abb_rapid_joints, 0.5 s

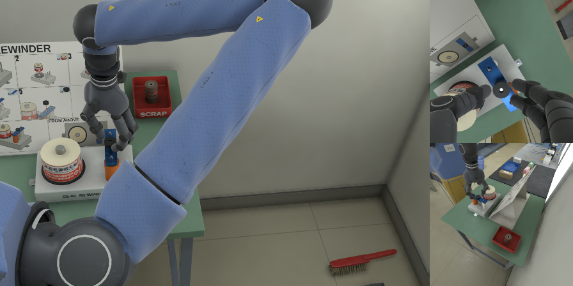R joints 130 33 -119 132 -65 20 -65, 558 -127 150, 0 -1 -100, -34 -94 1, 34, tips 0 -29 176, 15 27 178, -15 27 178. Torso joints 565. Camera -440 -446 1203, 70 4 -71, 12 -99 7
MoveAbsJ [129.6,33.0,-119.3,132.3,-64.5,20.3,-64.7], vmax, fine, tool0;
g_MoveTo 33.7;
Set_thumb [0.0,-29.1,176.4];
Set_index [15.2,27.3,178.2];
Set_middle [-15.2,26.9,177.6];
Set_torso [565.2];

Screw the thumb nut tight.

MoveAbsJ [131.1,32.3,-121.2,132.4,-62.7,20.3,-120.0], vmax, fine, tool0;
g_MoveTo 33.1;
Set_thumb [0.0,-28.9,176.4];
Set_index [15.2,27.1,178.1];
Set_middle [-15.2,27.0,177.6];
Set_torso [563.9];
